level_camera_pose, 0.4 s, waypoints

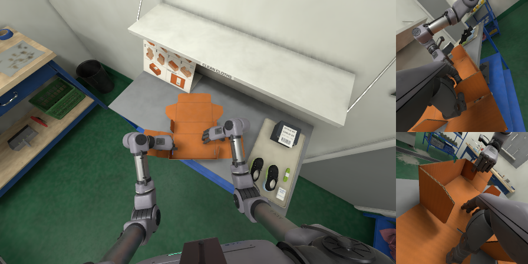R 96 773 244, -3 100 2, -100 -3 -5, 96, tips 14 -12 122, 26 106 124, 5 107 125, -16 106 121, -39 101 104. L -151 734 187, 17 98 12, -99 17 -2, 0, tips 14 -38 107, 21 -54 109, 5 -45 62, -12 -43 56, -28 -40 50. Base. Head -8 69. Camera 788, 0 93 36, 100 0 0
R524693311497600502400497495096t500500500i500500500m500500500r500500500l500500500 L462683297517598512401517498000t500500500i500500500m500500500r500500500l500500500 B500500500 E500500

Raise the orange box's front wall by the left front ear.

R524693308500600500400500499091t500505501m500486504l500501500 L461677307514598514401513509011t501512501i501488500m500501506r500501505l500501505
